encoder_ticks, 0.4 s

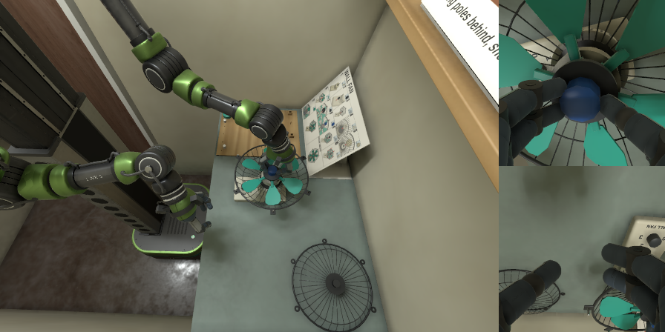R joints -10 -27 125 -40 -79 -83, 375 -240 224, 34 7 -94, -21 98 0, 34, tips 0 -26 146, 12 25 146, -12 25 147. L joints -29 24 68 -7 -59 -167, 583 -55 189, -12 4 -99, 94 -32 -13, 26, tips 0 22 145, 12 -21 147, -12 -21 146. Torso joints 834. Base. Camera 508 -451 877, -1 51 -86, 100 3 0
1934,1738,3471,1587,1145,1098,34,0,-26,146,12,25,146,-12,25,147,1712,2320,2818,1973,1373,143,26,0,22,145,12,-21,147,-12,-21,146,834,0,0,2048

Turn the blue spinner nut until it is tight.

1934,1738,3471,1587,1145,1098,34,0,-27,145,12,25,147,-12,25,147,1704,2325,2811,1900,1353,282,31,0,25,145,12,-24,147,-12,-24,146,834,0,0,2048
